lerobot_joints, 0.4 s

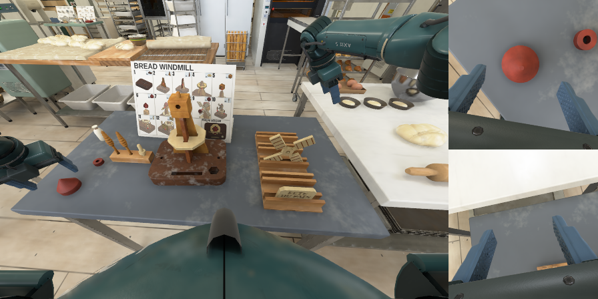R joints 112 21 -129 46 -88 97 109, 614 -375 205, -3 -59 -81, -100 5 0, 68. L joints 93 99 -96 117 76 -80 -121, 356 498 80, 20 16 -97, 64 -77 0, 86. Torso joints 380. Base. Head 0 46. Camera 110 0 448, 69 0 -72, 0 -100 0
{"right_j1.pos": 111.9, "right_j2.pos": 20.5, "right_j3.pos": -128.8, "right_j4.pos": 46.4, "right_j5.pos": -88.1, "right_j6.pos": 96.6, "right_j7.pos": 109.4, "right_grip.pos": 62, "left_j1.pos": 93.5, "left_j2.pos": 98.9, "left_j3.pos": -95.7, "left_j4.pos": 116.8, "left_j5.pos": 75.7, "left_j6.pos": -80.0, "left_j7.pos": -121.2, "left_grip.pos": 78, "t1.pos": 379.6, "forward.pos": 0.0, "left.pos": 0.0, "turn_left.pos": 0.0, "pan.pos": 0.0, "tilt.pos": 46.0}

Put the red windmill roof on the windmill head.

{"right_j1.pos": 111.9, "right_j2.pos": 20.5, "right_j3.pos": -128.8, "right_j4.pos": 46.5, "right_j5.pos": -88.1, "right_j6.pos": 96.5, "right_j7.pos": 109.4, "right_grip.pos": 62, "left_j1.pos": 90.1, "left_j2.pos": 98.2, "left_j3.pos": -98.8, "left_j4.pos": 114.9, "left_j5.pos": 73.4, "left_j6.pos": -73.8, "left_j7.pos": -120.8, "left_grip.pos": 78, "t1.pos": 379.6, "forward.pos": -0.2, "left.pos": 0.1, "turn_left.pos": 0.0, "pan.pos": -0.1, "tilt.pos": 45.9}
